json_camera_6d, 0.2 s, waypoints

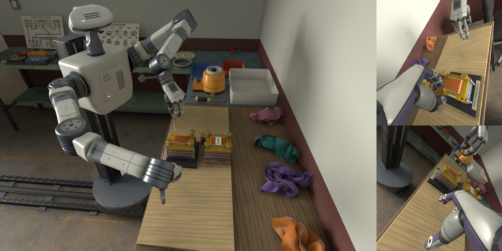R -78 215 814, 2 79 61, 11 -61 78, 96, tips 15 -10 123, 24 103 125, 6 105 125, -10 40 66, -21 39 60. L -63 -52 1025, 2 79 62, -63 -47 62, 18, tips 15 -31 124, 24 -64 125, 6 -64 125, -10 -43 56, -22 -42 51. Base. Camera 807, -2 -79 -61
{"right": {"position": [-0.078, 0.215, 0.814], "rotation": [-0.994, -0.054, 0.097, 0.109, -0.611, 0.784], "gripper": 0.096, "thumb": [0.015, -0.010, 0.123], "index": [0.024, 0.103, 0.125], "middle": [0.006, 0.105, 0.125], "ring": [-0.010, 0.040, 0.066], "little": [-0.021, 0.039, 0.060]}, "left": {"position": [-0.063, -0.052, 1.025], "rotation": [-0.774, 0.402, -0.488, -0.632, -0.466, 0.619], "gripper": 0.018, "thumb": [0.015, -0.031, 0.124], "index": [0.024, -0.064, 0.125], "middle": [0.006, -0.064, 0.125], "ring": [-0.010, -0.043, 0.056], "little": [-0.022, -0.042, 0.051]}, "base": [0.000, 0.000, 0.000]}

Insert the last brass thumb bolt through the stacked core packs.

{"right": {"position": [-0.078, 0.215, 0.813], "rotation": [-0.994, -0.053, 0.097, 0.110, -0.611, 0.784], "gripper": 0.096, "thumb": [0.015, -0.010, 0.123], "index": [0.024, 0.104, 0.125], "middle": [0.006, 0.104, 0.125], "ring": [-0.010, 0.040, 0.066], "little": [-0.021, 0.039, 0.060]}, "left": {"position": [-0.075, -0.037, 1.036], "rotation": [-0.775, 0.399, -0.490, -0.632, -0.469, 0.616], "gripper": 0.003, "thumb": [0.016, -0.050, 0.118], "index": [0.023, -0.056, 0.123], "middle": [0.006, -0.055, 0.122], "ring": [-0.010, -0.043, 0.056], "little": [-0.021, -0.041, 0.052]}, "base": [0.000, 0.000, 0.001]}
